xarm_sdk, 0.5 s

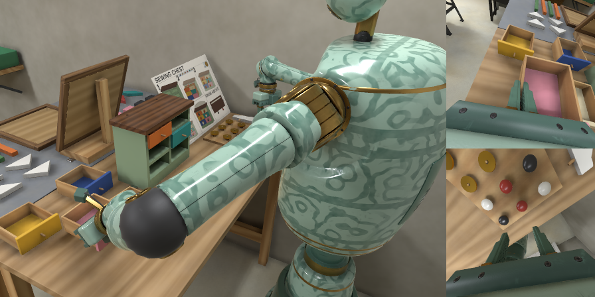R 429 -367 118, -12 7 -99, -31 -95 -3, 50. L 480 434 86, 77 5 -64, 12 -99 6, 5. Base. Camera -166 798 716, 49 -72 -49, -81 -59 5
right.set_servo_cartesian([428.8, -367.3, 117.9, -178.1, 7.6, -17.6])
right.set_gripper_position(386)
left.set_servo_cartesian([479.7, 433.8, 86.4, 174.8, -49.9, 10.7])
left.set_gripper_position(35)
base.move(0.0, 0.0, 0.0)

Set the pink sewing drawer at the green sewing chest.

right.set_servo_cartesian([429.0, -367.6, 117.6, -178.1, 7.7, -17.6])
left.set_servo_cartesian([462.0, 315.4, 114.9, 170.1, -53.3, 11.0])
left.set_gripper_position(3)
base.move(0.0, 0.1, 0.0)
